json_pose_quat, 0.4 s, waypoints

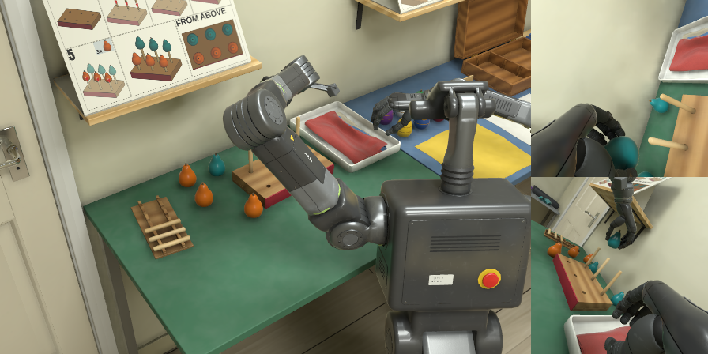R 542 55 127, 6 49 -87, 10 86 50, 26, tips 15 26 125, 21 67 126, 4 68 125, -12 68 122, -27 69 109. L 499 372 214, 7 37 -93, -100 -4 -9, 43, tips 16 -17 125, 21 -74 125, 4 -75 126, -12 -69 122, -28 -71 109. Base. Camera -870 431 1083, 78 -2 -62, -3 -100 0
{"right": {"position": [0.542, 0.055, 0.127], "rotation": [0.015, 0.057, 0.965, 0.256], "gripper": 0.026, "thumb": [0.015, 0.026, 0.125], "index": [0.021, 0.067, 0.126], "middle": [0.004, 0.068, 0.125], "ring": [-0.012, 0.068, 0.122], "little": [-0.027, 0.069, 0.109]}, "left": {"position": [0.499, 0.372, 0.214], "rotation": [0.160, -0.713, 0.675, 0.102], "gripper": 0.043, "thumb": [0.016, -0.017, 0.125], "index": [0.021, -0.074, 0.125], "middle": [0.004, -0.075, 0.126], "ring": [-0.012, -0.069, 0.122], "little": [-0.028, -0.071, 0.109]}, "base": [0.000, 0.000, 0.000]}

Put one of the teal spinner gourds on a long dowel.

{"right": {"gripper": 0.028, "index": [0.021, 0.068, 0.126], "middle": [0.004, 0.067, 0.125]}, "left": {"position": [0.514, 0.359, 0.202], "rotation": [0.065, -0.743, 0.650, 0.144], "gripper": 0.028, "thumb": [0.015, -0.029, 0.123], "index": [0.021, -0.067, 0.124], "middle": [0.005, -0.071, 0.125], "little": [-0.028, -0.072, 0.109]}}
